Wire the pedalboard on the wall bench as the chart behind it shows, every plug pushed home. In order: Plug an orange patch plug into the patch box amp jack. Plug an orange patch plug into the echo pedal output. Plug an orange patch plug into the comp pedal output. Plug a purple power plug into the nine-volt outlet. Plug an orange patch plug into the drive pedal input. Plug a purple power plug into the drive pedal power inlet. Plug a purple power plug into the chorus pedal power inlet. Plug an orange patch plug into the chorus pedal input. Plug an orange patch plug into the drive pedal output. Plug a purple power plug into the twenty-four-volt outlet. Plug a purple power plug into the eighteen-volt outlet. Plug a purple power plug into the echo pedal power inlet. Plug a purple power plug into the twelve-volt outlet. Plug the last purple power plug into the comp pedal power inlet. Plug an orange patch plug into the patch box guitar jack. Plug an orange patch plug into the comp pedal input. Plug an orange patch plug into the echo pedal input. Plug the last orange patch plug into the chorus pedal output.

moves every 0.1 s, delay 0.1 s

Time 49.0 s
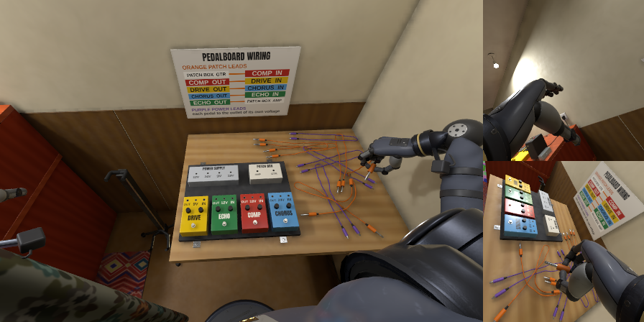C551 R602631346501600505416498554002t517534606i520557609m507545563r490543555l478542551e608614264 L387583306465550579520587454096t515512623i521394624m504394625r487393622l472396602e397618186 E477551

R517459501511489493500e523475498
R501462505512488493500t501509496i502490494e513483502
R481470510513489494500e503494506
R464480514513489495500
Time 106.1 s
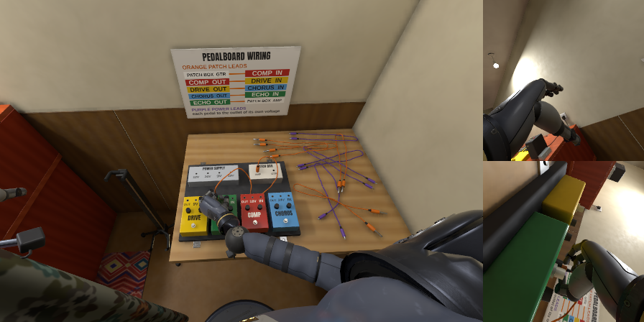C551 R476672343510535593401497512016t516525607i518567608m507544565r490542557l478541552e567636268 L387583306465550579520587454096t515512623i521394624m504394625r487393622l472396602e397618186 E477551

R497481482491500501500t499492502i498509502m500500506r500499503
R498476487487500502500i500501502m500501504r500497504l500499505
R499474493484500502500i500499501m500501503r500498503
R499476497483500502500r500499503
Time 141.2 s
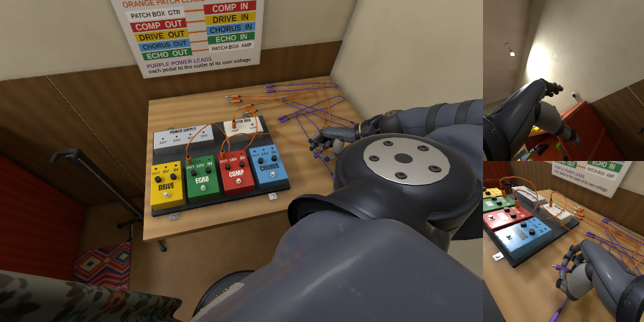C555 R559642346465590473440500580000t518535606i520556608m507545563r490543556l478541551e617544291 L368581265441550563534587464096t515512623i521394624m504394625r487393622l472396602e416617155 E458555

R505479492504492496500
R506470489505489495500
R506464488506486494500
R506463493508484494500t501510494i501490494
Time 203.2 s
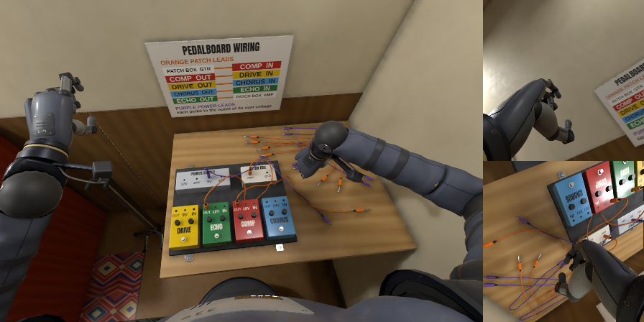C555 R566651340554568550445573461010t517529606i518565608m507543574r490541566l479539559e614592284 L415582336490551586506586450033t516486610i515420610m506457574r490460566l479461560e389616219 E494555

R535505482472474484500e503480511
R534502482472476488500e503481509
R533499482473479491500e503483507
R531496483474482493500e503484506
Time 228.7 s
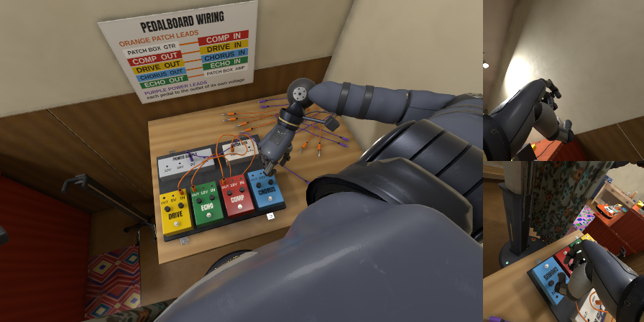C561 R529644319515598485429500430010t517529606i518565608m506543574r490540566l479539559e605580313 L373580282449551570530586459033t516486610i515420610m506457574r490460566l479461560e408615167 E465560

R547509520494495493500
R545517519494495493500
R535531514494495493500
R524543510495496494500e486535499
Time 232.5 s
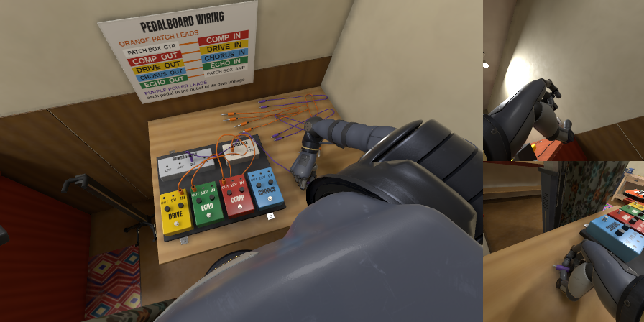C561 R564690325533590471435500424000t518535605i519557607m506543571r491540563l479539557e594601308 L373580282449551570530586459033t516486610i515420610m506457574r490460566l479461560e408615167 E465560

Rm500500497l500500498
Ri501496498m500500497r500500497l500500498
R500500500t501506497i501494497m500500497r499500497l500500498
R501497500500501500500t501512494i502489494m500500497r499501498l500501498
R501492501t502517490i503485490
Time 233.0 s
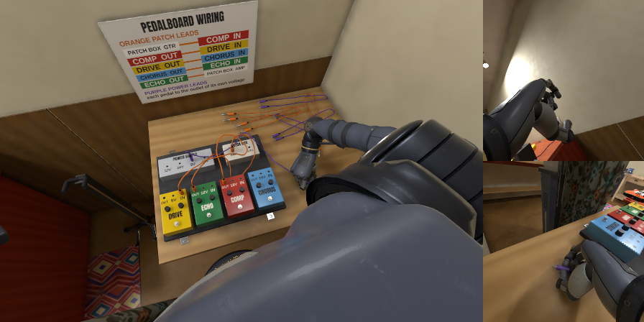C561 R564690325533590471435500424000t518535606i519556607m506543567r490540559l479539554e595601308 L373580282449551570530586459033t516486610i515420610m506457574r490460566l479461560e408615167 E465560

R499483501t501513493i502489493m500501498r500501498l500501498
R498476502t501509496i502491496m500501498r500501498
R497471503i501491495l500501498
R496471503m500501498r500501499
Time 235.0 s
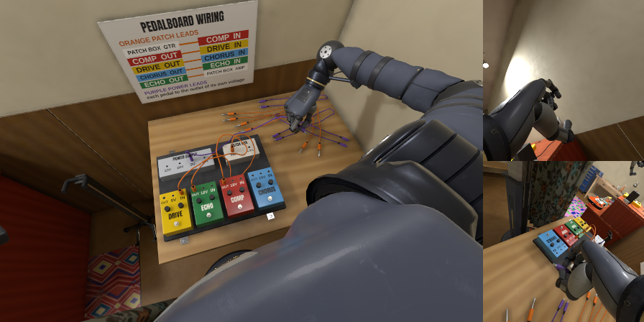C561 R544639354510599488422500437000t519536606i519556608m506545562r490543556l478542551e603578317 L373580282449551570530586459033t516486610i515420610m506457574r490460566l479461560e408615167 E465560

R472469531508505506500
R471469531508505506500
R469470530508505506500t501510495
R465473527508506506500t501509495
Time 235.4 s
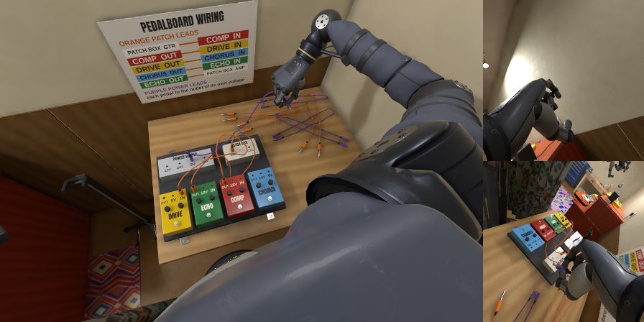C561 R529624370499600500417499444000t519536606i519556608m506545562r490543556l478542551e593583324 L373580282449551570530586459033t516486610i515420610m506457574r490460566l479461560e407615167 E465560

R461477524508506505500
R456481520509506505500t501511494i502490494
R453484517509506505500t501510495
R451488513509505505500t501512493i502489493
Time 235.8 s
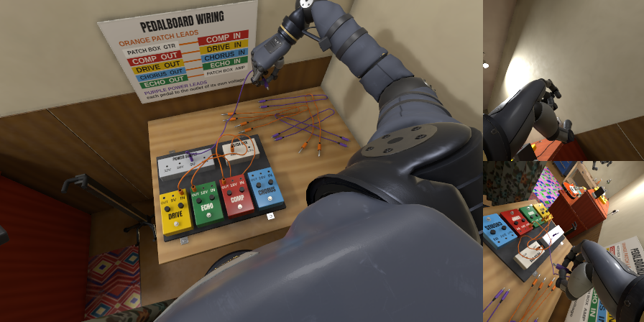C561 R513616378493599511413499451000t519536606i519556608m506545562r490543556l478542551e585586329 L373580282449551570530586459033t516486610i515420610m506457574r490460566l479461560e408615167 E465560

R449491511509505505500t502514492i503487492
R449493509509506505500t501516491i502485490
R448493507509506505500t502518489i500483487
R448495502510506504500t502519488i503482487
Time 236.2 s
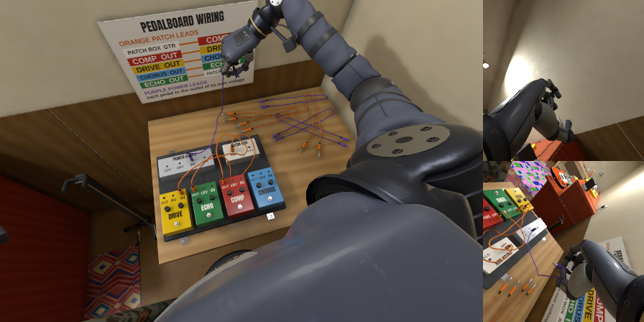C561 R490612384487596525409499459000t519537606i519555608m506545562r490543556l478542551e572590334 L373580282449551570530586459033t516486610i515420610m506457574r490460566l479461560e408615167 E465560

R447498497510506504500
R448501491510506504500
R449505485510506504500
R450507480510505504500
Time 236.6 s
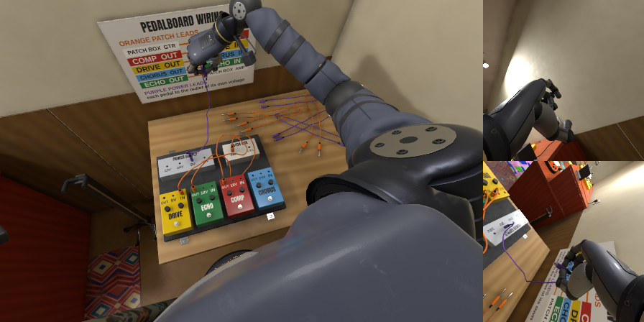C561 R467611382485591539406499467000t519537606i519555608m506545562r490543556l478542551e560594336 L373580282449551570530586459033t516486610i515420610m506457574r490460566l479461560e408615167 E465560

R452509476510505504500
R453510473510506503500
R458510473509505503500
R474507483506503502500
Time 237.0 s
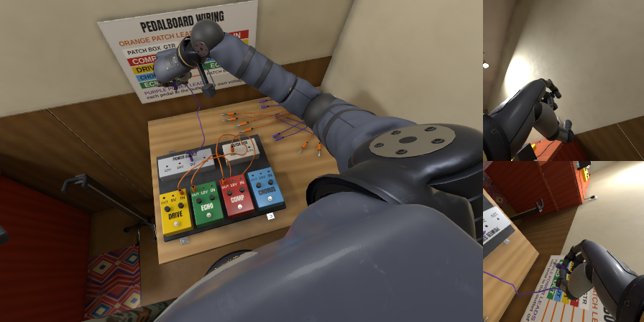C561 R446615372484583553403498474000t519537606i519555608m506545562r490543556l478542551e548601333 L373580282449551570530586459033t516486610i515420610m506457574r490460566l479461560e408615167 E465560

R492503494t502517489i503483488
Rt502513493i503487492m500500499r499501499l500500499
Rt501508496i501491495
hold
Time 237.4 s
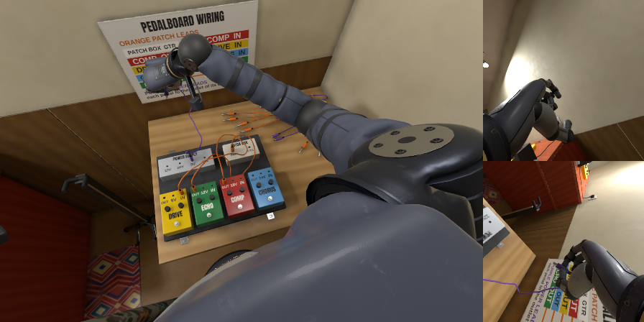C561 R442616369484581556403498476000t519537606i519555608m506545562r490543555l478542550e543603331 L373580282449551570530586459033t516486610i515420610m506457574r490460566l479461560e408615167 E465560

Rl501500500
Rm500500501
hold
hold
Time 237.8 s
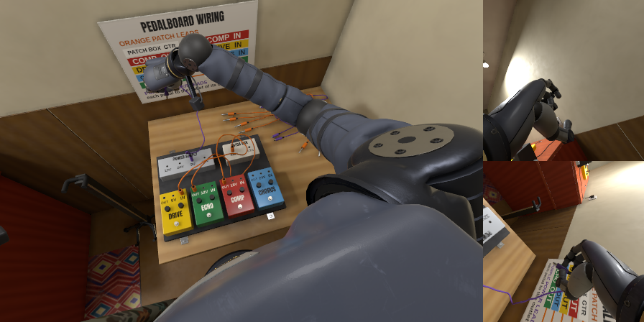C561 R442616369484581556403498476000t519536606i519555608m506545562r489544555l478542550e544603331 L373580282449551570530586459033t516486610i515420610m506457574r490460566l479461560e408615167 E465560

hold
hold
hold
hold
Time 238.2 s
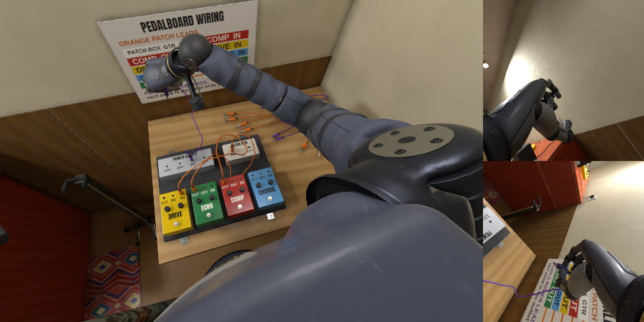C561 R442616369484581556403498476000t519536606i519555608m506545562r489544555l478542550e543603331 L373580282449551570530586459033t516486610i515420610m506457574r490460566l479461560e408615167 E465560

hold
hold
hold
R499500498501500500500
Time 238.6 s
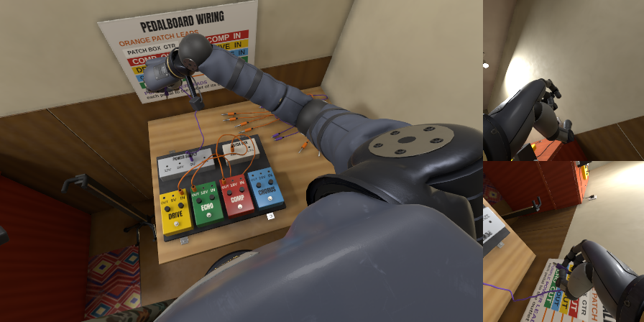C561 R442616369484581556403498476000t519536606i519555608m506545562r489544555l478542550e543603331 L373580282449551570530586459033t516486610i515420610m506457574r490460566l479461560e408615167 E465560

R495504489503501500500
R490510477505503501500
R485515466508505501500
R481517459510505501500
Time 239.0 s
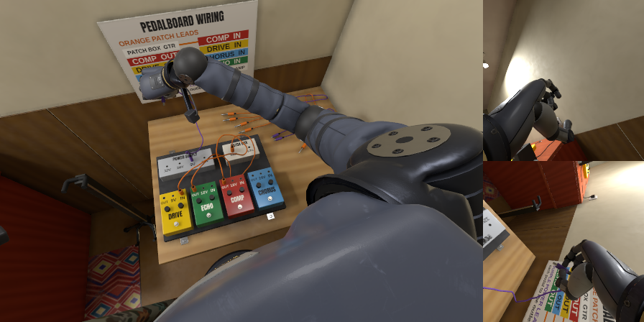C561 R439619363485578561402498479000t519536606i519555608m506545562r489544555l478542550e542606329 L373580282449551570530586459033t516486610i515420610m506457574r490460566l479461560e408615167 E465560

R480517457510505501500t500510494i502489493r500500501l500500501
R481517457510506501500t500510495i502490494
R483519456511506501500t500508496i501491494
R485520456512506501500t501510495i499490493
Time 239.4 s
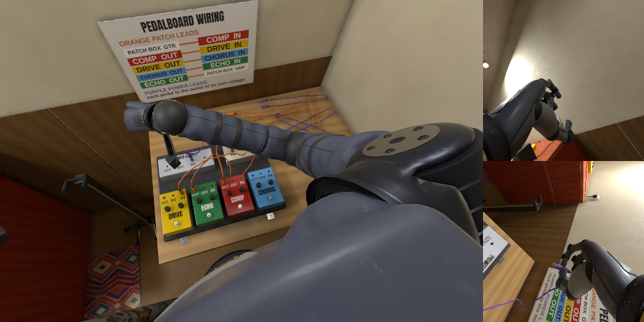C561 R430627342490566575401499488000t519536606i519555608m506545562r489543556l478542551e534619314 L373580282449551570530586459033t516486610i515420610m506457574r490460566l479461560e408615167 E465560

R492521456512506500500t501509495i502491494
R501522456512506500500
R510524459512506500500
R517526463512506500500t501511494i499489492
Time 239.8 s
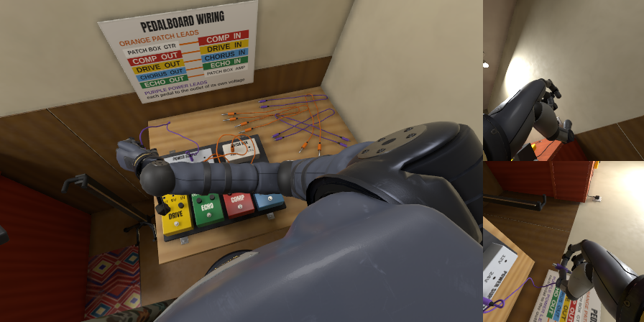C561 R431637323497552585400500497000t519536606i522555608m506545562r489544556l478542551e532628299 L373580282449551570530586459033t516486610i515420610m506457574r490460566l479461560e408615168 E465560

R521530468511505500500t501513493i500487491
R522535474510505499500t502515491i500485489
R518539481508504499500t503517490i500484488e513506482
R512541486506503500500t503519488i503482487e507504487
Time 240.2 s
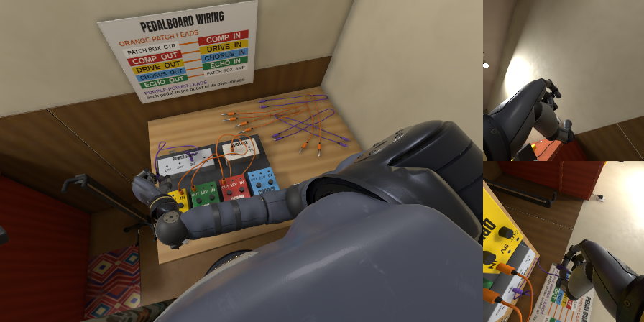C561 R439651312504539592400500504000t519536606i519555608m506545562r489544556l478542551e538632288 L373580282449551570530586459033t516486610i515420610m506457574r490460566l479461560e407615168 E465560

R507536493504503500500e502502491
R502527498503502499500
R500514500
Rt502516491i504485490r500500499
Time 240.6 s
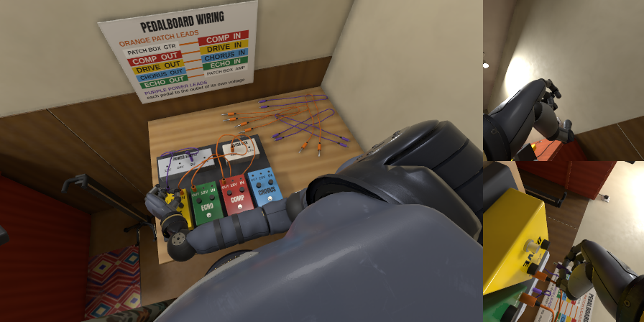C561 R441663310506534594400501507000t519536606i519555608m506545562r489544556l478542551e538633285 L373580282449551570530586459033t516486610i515420610m506457574r490460566l479461560e408615167 E465560

Rt501511494i502489493m500500499l500500499
Rt501508496i502491495
R500501501
R500508506i500491494l501500500
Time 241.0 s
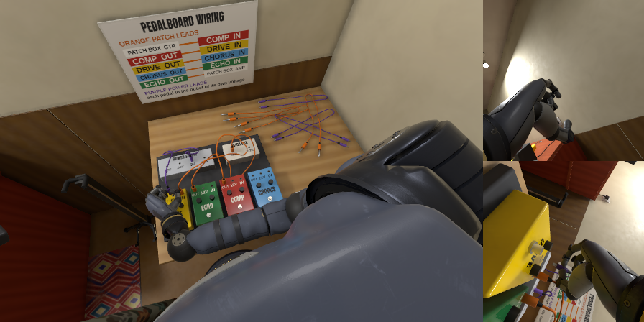C561 R441663310506535594400501506000t519536606i521555608m506545562r490543555l477542550e538633285 L373580282449551570530586459033t516486610i515420610m506457574r490460566l479461560e408615167 E465560

R499514510
R500513508
R500508503t500510495i498491495m500500501
R501507502t500512494i497489494
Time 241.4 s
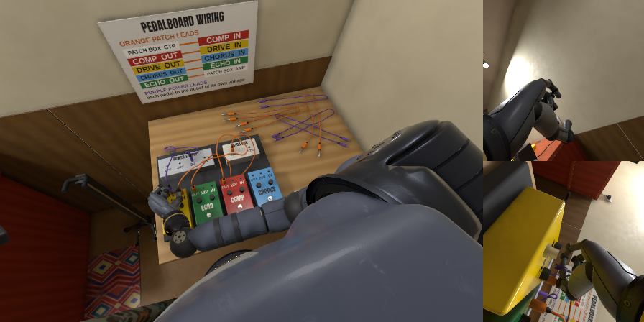C560 R441667312506535594400501506000t518536606i524555608m506545562r490543555l478542550e538633286 L373580282449551570530586459033t516486610i515420610m506457574r490460566l479461560e408615168 E465560

R501505503t501514492i498488492
R502504502t502516491i499485490
R502503501t503517489i501483488
R502503500t504519488i503481486
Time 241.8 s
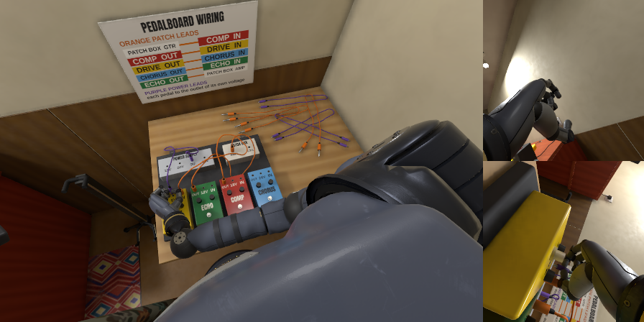C560 R441669312506535594400501507000t516537606i519555609m506545562r490543555l478542550e537633285 L373580282449551570530586459033t516486610i515420610m506457574r490460566l479461560e408615168 E465560

R503503498t505520487i504481485
R502502498
R501502498
R500501497
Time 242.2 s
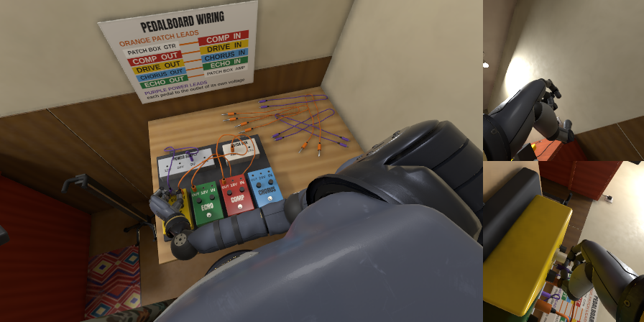C561 R441669311507535594400501507000t516537606i519555608m506545562r490543555l478542550e538633284 L373580282449551570530586459033t516486610i515420610m506457574r490460566l479461560e408615167 E465560

R500501496t504516491i504484489
hold
Rt504518489i504482487
R500502498t504520487i505481485
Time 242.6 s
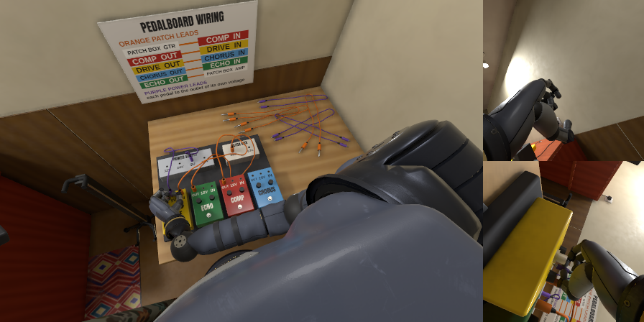C561 R441669310506534594400501507000t516537606i519555609m506545562r490543555l478542550e537633284 L373580282449551570530586459033t516486610i515420610m506457574r490460566l479461560e408615167 E465560

hold
hold
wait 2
R501504497
R502506496
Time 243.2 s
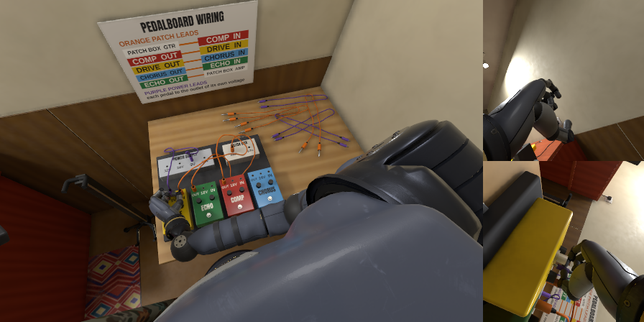C561 R441670310506534594400501507000t516537606i519555608m506545562r490543555l478542550e537633284 L373580282449551570530586459033t516486610i515420610m506457574r490460566l479461560e408615167 E465560

R502508496
R503510496
R503512496
R503513496
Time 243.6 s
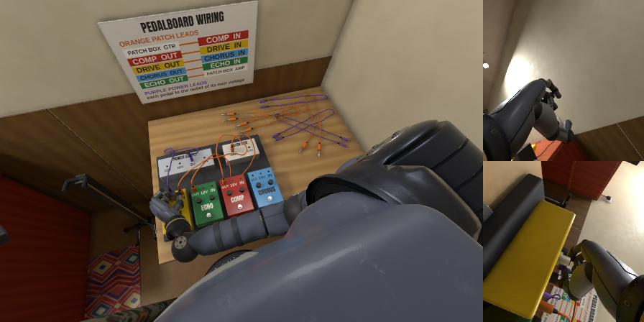C560 R441670310506534594400500507000t514537606i518556609m506545562r490543555l478542550e537633284 L373580282449551570530586459033t516486610i515420610m506457574r490460566l479461560e408615168 E465560

hold
hold
R504510497
hold
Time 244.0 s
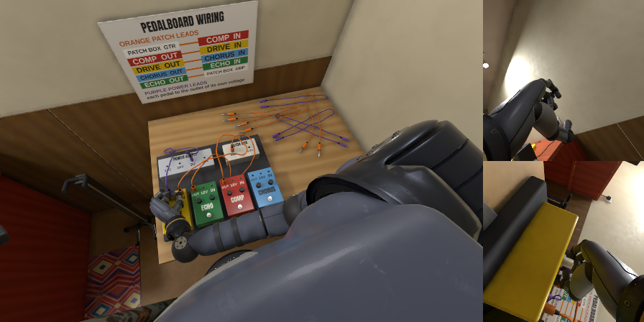C560 R441671310506534594400499507000t512538605i518556609m506545562r490543555l478542550e537633283 L373580282449551570530586459033t516486610i515420610m506457574r490460566l479461560e408615168 E465560

hold
hold
hold
R505509496
R505509495
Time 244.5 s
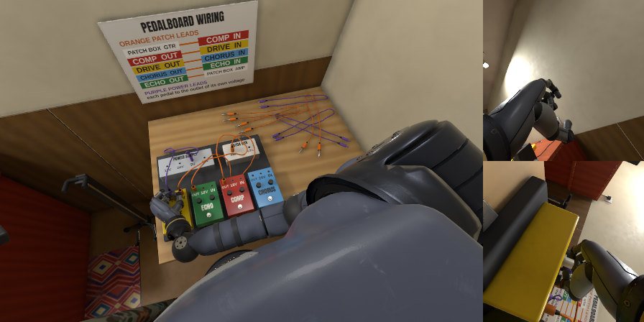C560 R441671310506534594400499507000t512538605i518556609m506545562r490543555l478542550e537633283 L373580282449551570530586459033t516486610i515420610m506457574r490460566l479461560e408615168 E465560

R505509494
R505509494
R505510494499499499500
hold
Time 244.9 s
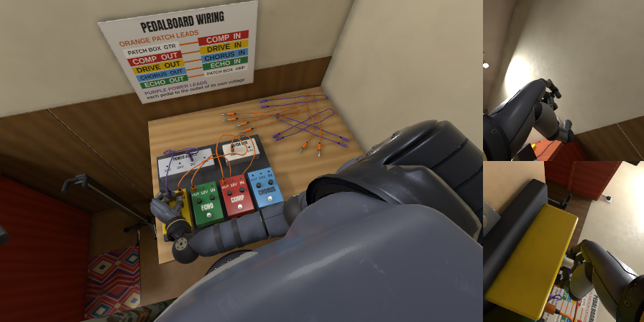C560 R442671309506534594400499507000t512538605i518556609m506545562r490543555l478542550e538633283 L373580282449551570530586459033t516486610i515420610m506457574r490460566l479461560e408615168 E465560

R505510499
R504509501
R504509502
R505509503
